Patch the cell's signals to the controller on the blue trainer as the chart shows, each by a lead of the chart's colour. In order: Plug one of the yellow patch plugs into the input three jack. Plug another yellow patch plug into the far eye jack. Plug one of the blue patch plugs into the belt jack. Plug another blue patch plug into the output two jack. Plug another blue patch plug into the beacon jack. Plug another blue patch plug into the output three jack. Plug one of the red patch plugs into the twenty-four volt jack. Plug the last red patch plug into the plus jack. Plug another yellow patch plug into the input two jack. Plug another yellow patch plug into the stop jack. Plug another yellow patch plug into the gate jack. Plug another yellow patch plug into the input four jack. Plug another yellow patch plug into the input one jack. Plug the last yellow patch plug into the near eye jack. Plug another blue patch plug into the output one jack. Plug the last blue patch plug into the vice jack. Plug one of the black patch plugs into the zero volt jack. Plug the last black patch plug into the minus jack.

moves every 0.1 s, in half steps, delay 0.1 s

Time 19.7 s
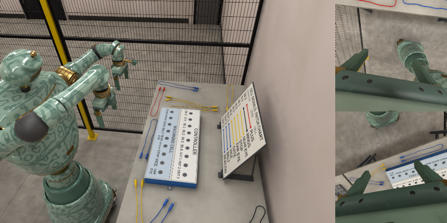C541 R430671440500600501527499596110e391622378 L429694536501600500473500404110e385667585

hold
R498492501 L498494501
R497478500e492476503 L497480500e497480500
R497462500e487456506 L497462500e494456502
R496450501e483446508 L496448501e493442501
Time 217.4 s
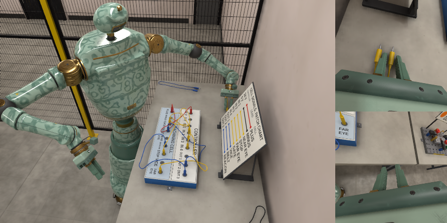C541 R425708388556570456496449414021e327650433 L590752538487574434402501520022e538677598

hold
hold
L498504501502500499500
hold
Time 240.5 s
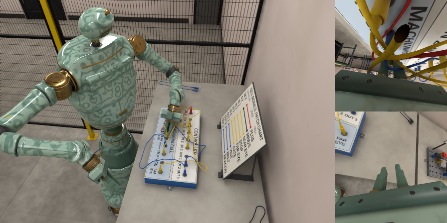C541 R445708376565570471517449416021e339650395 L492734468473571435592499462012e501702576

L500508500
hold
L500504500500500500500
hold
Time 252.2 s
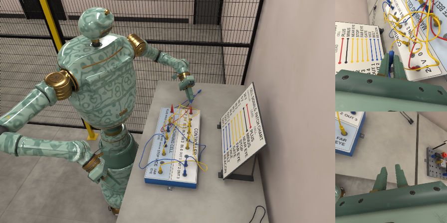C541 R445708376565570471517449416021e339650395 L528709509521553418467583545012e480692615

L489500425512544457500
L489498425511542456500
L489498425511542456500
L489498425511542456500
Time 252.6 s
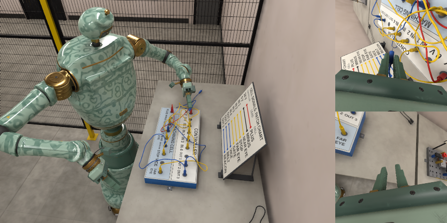C541 R445708376565570471517449416021e339650395 L525709494514555417505583556012e492691608

L489498425511540456500
L489496425511540453500
L487492423511540453500
L487492423512540454500
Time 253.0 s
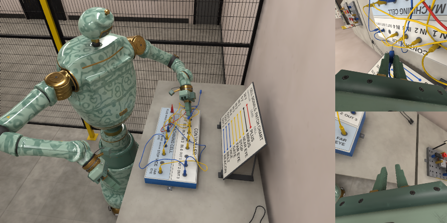C541 R445708376565570471517449416021e339650395 L522709477508558419548569554012e503692593

L487492423512540454500
L489492422512540454500
L489492422514540453500
L489494422514538453500
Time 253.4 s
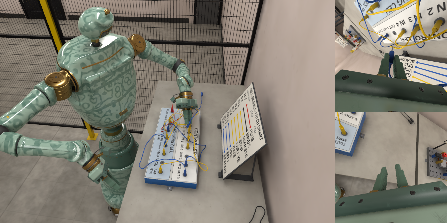C541 R445708376565570471517449416021e339650395 L520708460505564423581542540012e511690575

L488504420515538455500
L486520422515536458500
L491556433511530466500
L494588451509520475500
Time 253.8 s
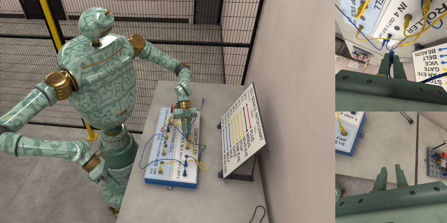C541 R445708376565570471517449416021e339650395 L516711443507570429598509518012e516685556

L496592472504510486500
L497574490
L499542498
L498516501
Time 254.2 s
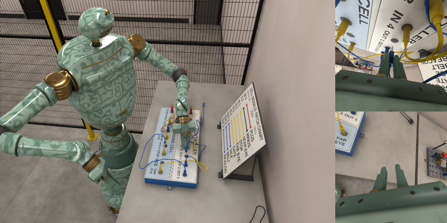C541 R445708376565570471517449416021e339650395 L516729437508571431599500511012e511691548

hold
hold
L504506499490500500500
L506514498482500499500
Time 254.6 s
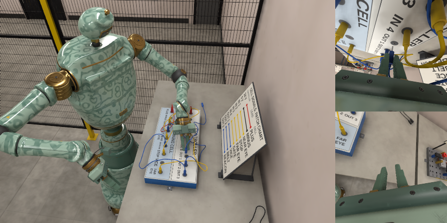C541 R445708376565570471517449416021e339650395 L516729437508571430599500511012e511692549

L504514499484500500500
L502510499
L500510500
L498510501
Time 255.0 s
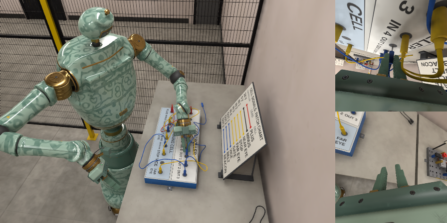C541 R445708376565570471517449416021e339650395 L517732437508565424599501512012e508696551

L498514501
L498518501
L498518501503500500500
hold
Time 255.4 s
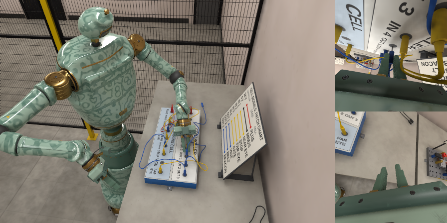C541 R445707376565570471517449416021e339650395 L517732437509563423599500512012e508696552

hold
hold
L500506500
L498492501
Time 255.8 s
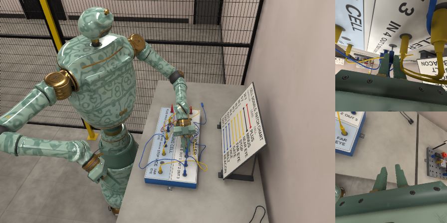C541 R445708376565570471517449416021e339650395 L517732437509563423599500511012e508696552

L498480504
L499472506
L499482506
hold
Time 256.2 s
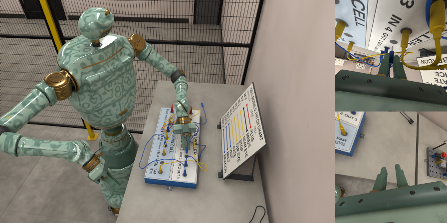C541 R445708376565570471517449416021e339650395 L516728438509565424599500512012e509695552

hold
hold
hold
L499510498
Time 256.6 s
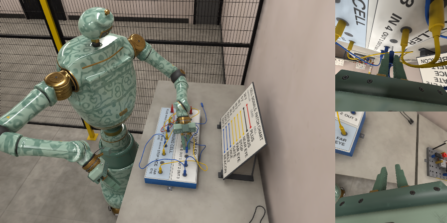C541 R445708376565570471517449416021e339650395 L516728438508565424599501511012e510694552

L499520496
L500518497
L500512500
L498510501
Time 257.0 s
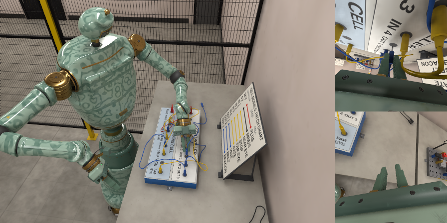C541 R445708376565570471517449416021e339650395 L516732437508565424599501511012e509696552

L498510501
L498512501
L500516500
L500516500503500500500
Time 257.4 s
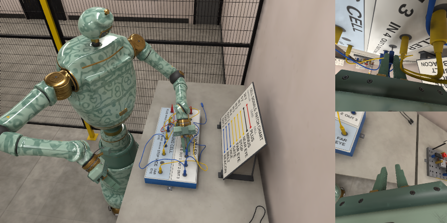C541 R445707376565570471517449416021e339650395 L516732438509564424599500511012e508696552

hold
hold
hold
L499500498
L499492498
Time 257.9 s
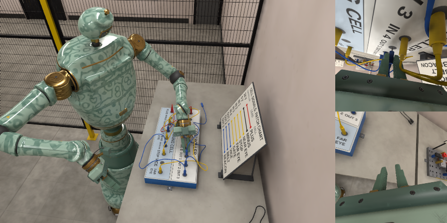C541 R445708376565570471517449416021e339650395 L516733438509565425599500511012e508696552

L499492498
hold
hold
hold
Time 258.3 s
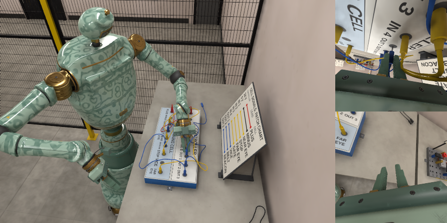C541 R445708376565570471517449416021e339650395 L516732437509565425599500511012e508696551

L500496500510500503500
L500494497518500504500
L500496497514500502500
L500504500
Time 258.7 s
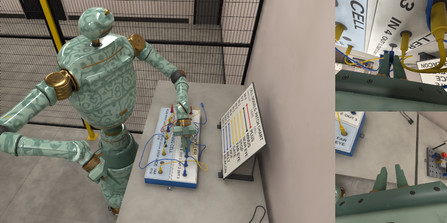C541 R445708376565570471517449416021e339650395 L516731437507571430599501511012e510693549

L501508502
L501508502
L500508500
L498510501
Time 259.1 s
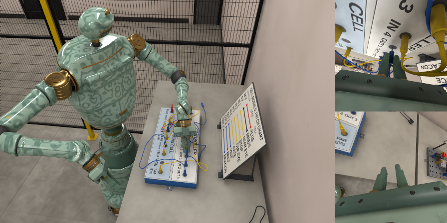C541 R445708376565570471517449416021e339650395 L516733437507571430599501511012e510693548

L498510501
hold
hold
hold
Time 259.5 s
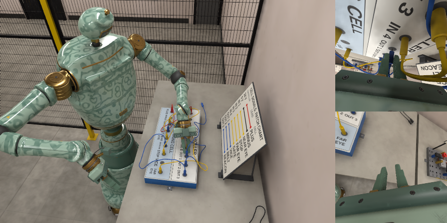C541 R445708376565570471517449416021e339650395 L516734437508571430599501511012e509694548

L500508500506500501500
L500514500508500501500
hold
L498512501
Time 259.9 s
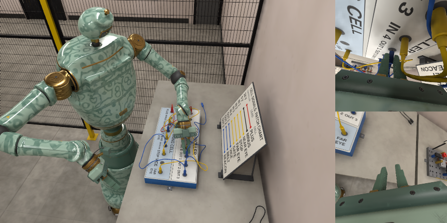C541 R445708376565570471517449416021e339650395 L516735437508573432599500511012e510693547

hold
hold
L498516501506500501500
L498520501
L500520503
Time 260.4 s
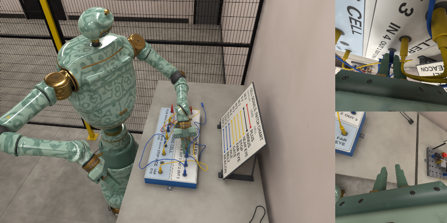C541 R445708376565570471517449416021e339650395 L516735437508573432599500511012e510693546

hold
L500512503504500502500
hold
L498508501501500502500
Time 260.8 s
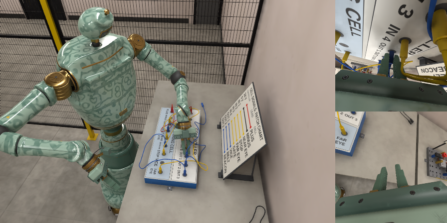C541 R445708376565570471517449416021e339650395 L516736437508574433599500511012e509693546

L498502501498500501500
L498498501
L498496501
L498494501
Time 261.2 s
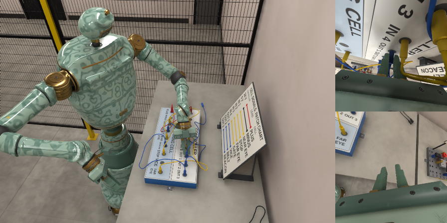C541 R445708376565570471517449416021e339650395 L516736437507574433599500511012e509693546

hold
hold
L498494501497500500500
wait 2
L498496501
L498498501498500501510
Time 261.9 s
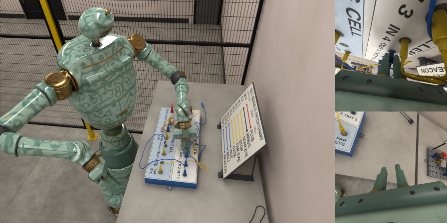C541 R445708376565570471517449416021e339650395 L516736437507574433599500511012e509693546

hold
L499496506
L497472522
L495442539
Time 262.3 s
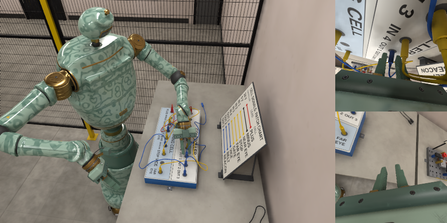C541 R445708376565570471517449416021e339650395 L516735437507574433599501511022e510693547

L498412545
L501400550504500499505
L509420572516502498500
L518448600529504498500
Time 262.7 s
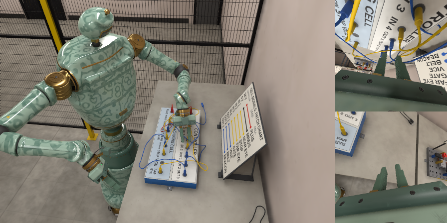C541 R445708376565570471517449416021e339650395 L516719446508574433599500511027e516686555

L527474621540506496500
L532490630552506495500
L536498632560506496500
L539498633563504499500
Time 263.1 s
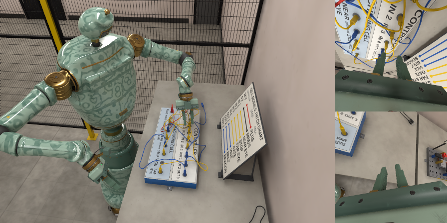C541 R445708376565570471517449416021e339650395 L521712470509589454600493507027e522671567

L540498631565500502500
L542498630567496503500
L542496630565494505500
L542496627565490507500
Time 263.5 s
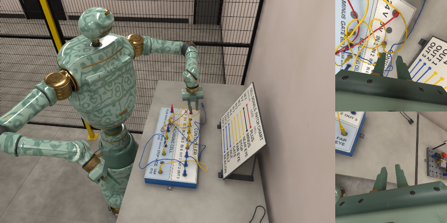C541 R445708376565570471517449416021e339650395 L530712497509600498600491502027e525657571

L544496629561484510500
L542496627558480512500
L544496626554476513500e502458493
L542502620550474514500
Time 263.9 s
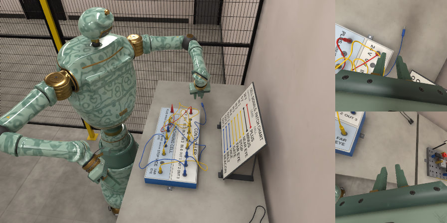C541 R445708376565570471517449416021e339650395 L539712524501591541600496508027e526648572

L538530605541474513500
L532562585532478511500
L524590563521484507500
L516604543512490503500
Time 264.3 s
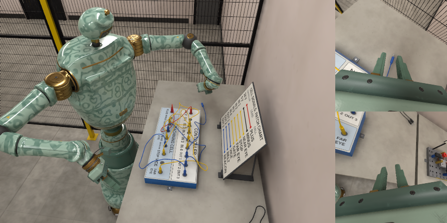C541 R445708376565570471517449416021e339650395 L548721547481573566596501527027e526651568

L510596525506494501500
L506576513
L502544506
hold
